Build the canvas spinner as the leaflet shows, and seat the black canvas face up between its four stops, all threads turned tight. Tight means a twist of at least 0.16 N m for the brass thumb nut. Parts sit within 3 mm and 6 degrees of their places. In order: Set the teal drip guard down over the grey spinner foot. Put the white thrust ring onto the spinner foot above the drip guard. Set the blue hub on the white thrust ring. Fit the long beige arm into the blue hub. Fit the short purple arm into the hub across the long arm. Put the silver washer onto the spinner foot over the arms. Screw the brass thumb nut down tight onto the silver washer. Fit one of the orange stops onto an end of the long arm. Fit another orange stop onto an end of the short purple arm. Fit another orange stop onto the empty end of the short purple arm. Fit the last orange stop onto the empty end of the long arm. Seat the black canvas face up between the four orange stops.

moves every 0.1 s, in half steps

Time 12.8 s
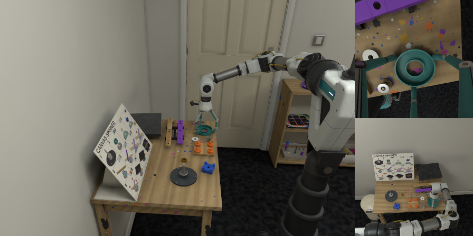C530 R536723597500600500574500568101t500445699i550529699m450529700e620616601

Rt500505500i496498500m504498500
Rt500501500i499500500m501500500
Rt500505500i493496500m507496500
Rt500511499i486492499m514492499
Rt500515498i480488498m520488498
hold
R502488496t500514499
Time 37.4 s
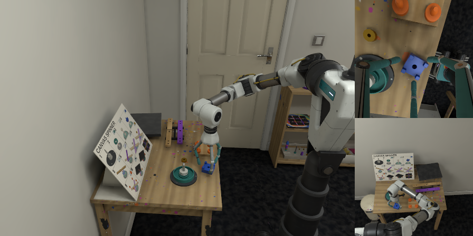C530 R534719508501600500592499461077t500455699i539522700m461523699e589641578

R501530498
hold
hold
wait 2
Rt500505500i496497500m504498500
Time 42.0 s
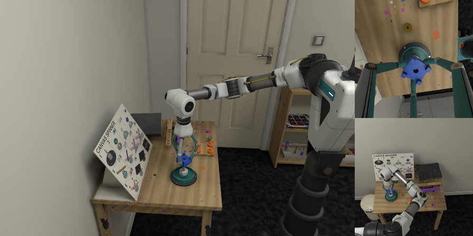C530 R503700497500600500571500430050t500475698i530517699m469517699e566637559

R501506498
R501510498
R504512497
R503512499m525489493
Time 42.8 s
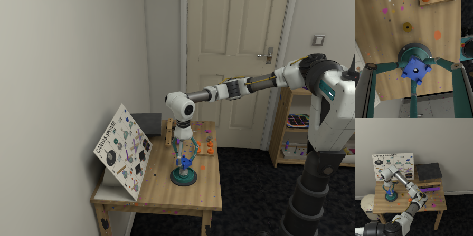C530 R503704497500600500571500430050t500475698i530517699m469517699e567638559

R502512496
R503514499
R503512499
R503512499
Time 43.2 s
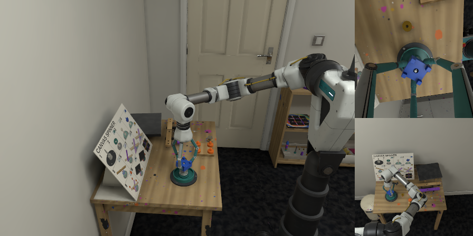C530 R503706497500600500571500430050t500475698i530517699m469517699e567639558

R503512499
R503512499
R503512499
R504512497
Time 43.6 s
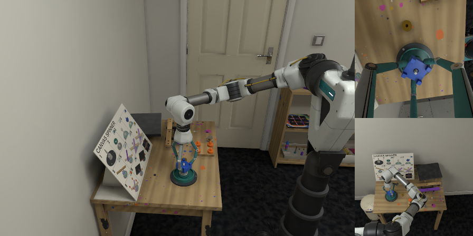C530 R503709497500600500571500430050t500475698i530517699m469517699e568640558

R504512497
R501512498
R501512498
R503510499
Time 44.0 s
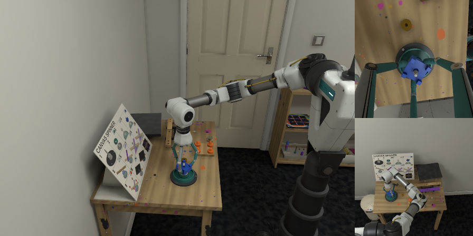C530 R503711497500600500571500430050t500475698i530517699m469517699e568641558

R503506499t500512497m526489493
hold
hold
hold
Rt500509498i481491495m520492495
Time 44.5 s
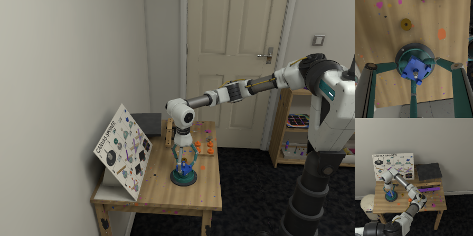C530 R503712497500600500571500430050t500475698i530517699m469517699e568641558

Rt500503500i494497499m507497499
Rt500499500i501500500m499500500
Rt500499500i501501500m499501500
Rt500498500i501501500m499501500
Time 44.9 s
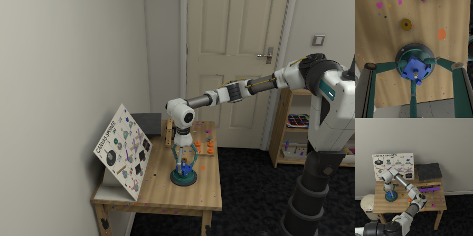C530 R503712497500600500571500430055t500473698i531518699m466518699e568641558

Ri501501500
hold
hold
R502494496
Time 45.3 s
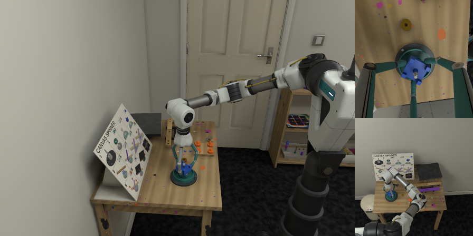C530 R503712497500600500571500430056t500472698i532518699m466518699e568641558

R502480496i499499500
R502460496i498499500
R500430500
R499410506500498500500
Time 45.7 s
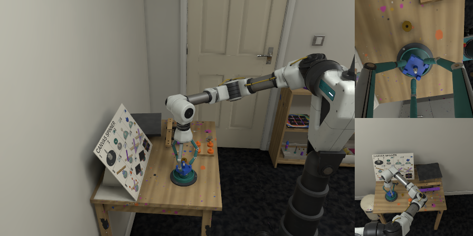C530 R503705497500600500571500430055t500472698i531517699m466519699e567640559

R495412531500492500500t500494500m501500500
R489430562500484500500t500493501m502500500
R483464590500476500500m503499500
R478494610500470500500
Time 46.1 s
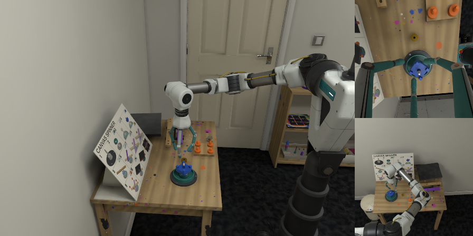C530 R500695508500600500578500437058t500466699i531517699m468518699e568633564

R478516619500466500500t500499500
R477526621500466500500
R477528621500466500500
R477528621502468501500
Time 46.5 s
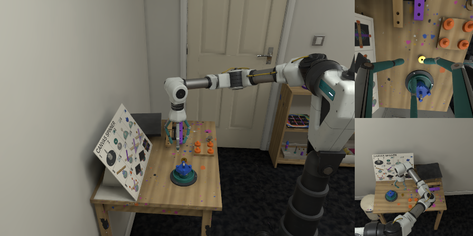C530 R496699529500600499589499454058t500465699i530517699m469518699e573630572

R477528621502468501500
R477528621502468501500
R478528619502466501500
R478526619502466501500
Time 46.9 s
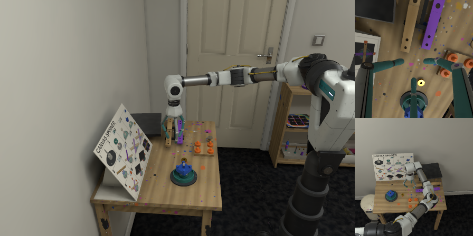C530 R491705550501600500596500472058t500465699i530517699m469518699e577628576

R476528618502466501500
R476528618502466501500
R478530610501466503500
R482532596501470503500
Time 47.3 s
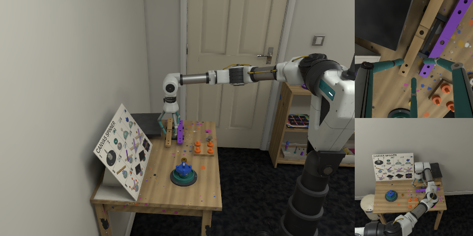C530 R487710571500600500600500492058t500465699i530517699m469518699e576627577

R489532571502480501500
R492530546502490501500
R496518521
hold
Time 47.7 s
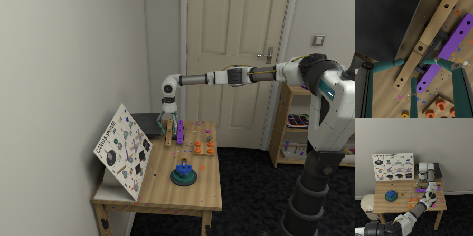C530 R485715579500600500600500499058t500465699i530517699m469518699e574627574

hold
R504498497
hold
hold
R502506496
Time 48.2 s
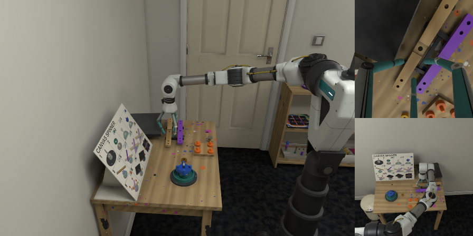C530 R485716579500600500600500499058t500465699i530517699m469518699e574627574

R502514496
R502522496
R504520497
R504514497
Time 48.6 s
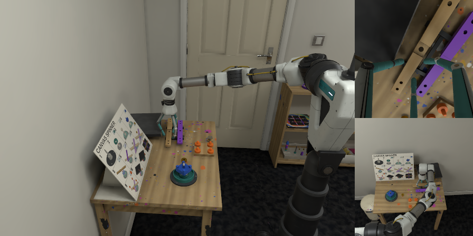C530 R485719579500600500600500499058t500465699i530517699m469518699e573628573

hold
hold
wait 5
R502494496
hold
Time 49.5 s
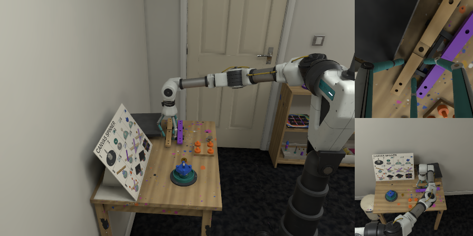C530 R485720579500600500600500499058t500465699i530517699m469518699e573629573

hold
R503496499
hold
Rt500502500i498499500m502499500
Rt500505500i496498500m504498500
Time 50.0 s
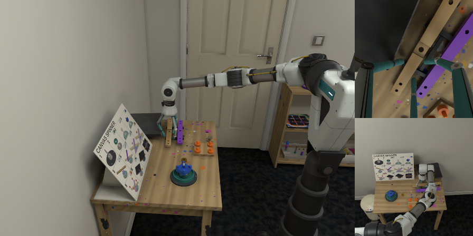C530 R485720579500600500600500499056t500466699i530517699m470517699e573629573

Rm504498500
Rt500505500i496498500m504498500
Rt500505500i496498500m504498500
Ri496498500m504498500
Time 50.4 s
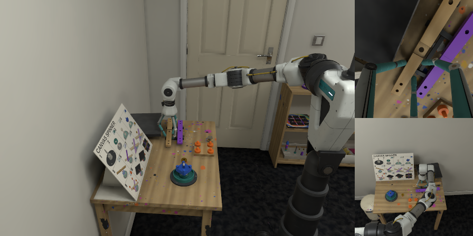C530 R485720579500600500600500499044t500473699i525514699m475515699e573629573

Rt500504500i496498500m504498500
Rt500499500i496498500m504497500
Rt500499500i501500500m504497500
Rm504497500
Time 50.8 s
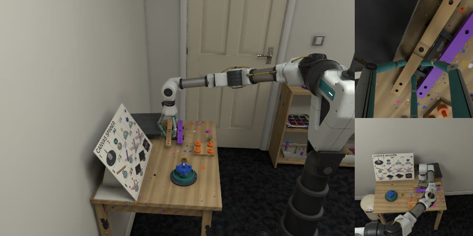C530 R485720579500600500600500499040t500472700i522513699m479513700e573629573

Rm504497500
Rt500506498i492495498m506496498
Rt500518495i478487493m519488493
Rt500528491i467481487m530481486
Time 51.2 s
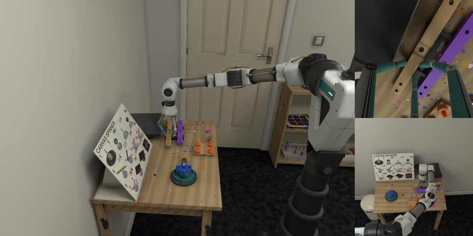C530 R485720579500600500600500499027t500473699i512511697m489511697e573629573

R504494497t500530489i473480487m528479485
R504486497t500535488i484480492m518478490
R503476495t500531490i480481489m521480488
R505462487
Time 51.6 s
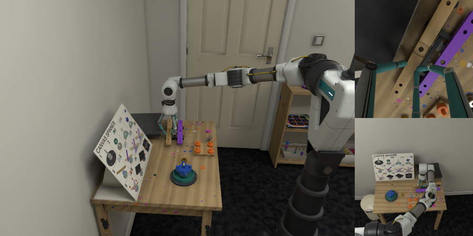C530 R485718579500600500600500498020t500474698i505511695m496511695e574628574

R506452471
R509452437500510500500
R512458405501522498500
R516466380503530499500
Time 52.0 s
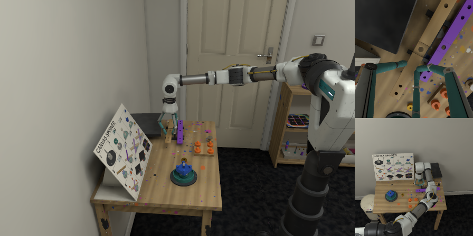C530 R487711568500600501600500491020t500474698i505511695m496511695e575627576

R517472370503530499500
R518474368503530499500
R518474368502530496500e481516472
R518474368502530496500e475518465
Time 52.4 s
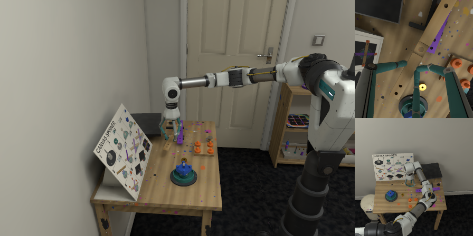C530 R489707546501600502596500473020t500474698i505511695m496511695e574628574

R516476367502530496500
R518476368503530499500i480480488m519479488
R518474368503530499500
R518474368503530499500
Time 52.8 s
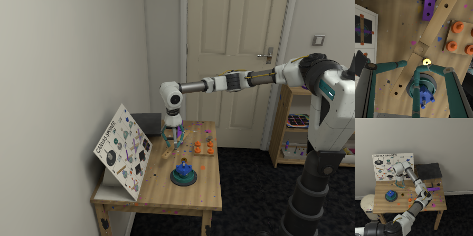C530 R492703523502600504590500457020t500474698i505511695m496511695e569631567

R516474367504530497500
R516476367504530497500
R517476370504530497500
R517480374503530499500
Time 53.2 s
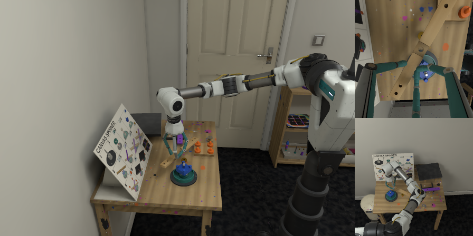C530 R495699501504600505581500441020t500474698i504511695m496511695e562633556

R516484385503530499500
R512494410501522498500
R509500435
R507504465500504500500
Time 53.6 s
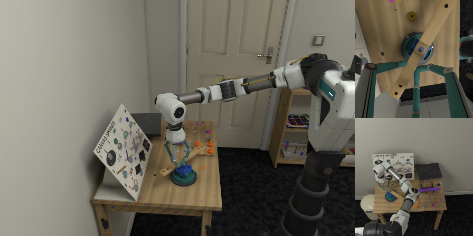C530 R497699486506600505573499432020t500474698i504511695m496511695e557634545

hold
hold
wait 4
R501498498i479479487m519478488
hold
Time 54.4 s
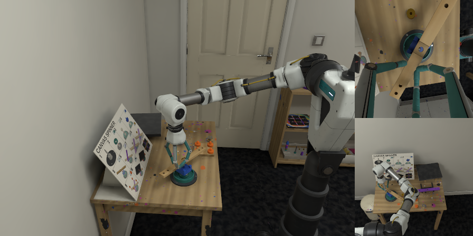C530 R497699485505600505573500432020t500474698i504511695m496511695e557634544

hold
hold
R501498498503502499500
R496498498505506496500
R495500497505508496500
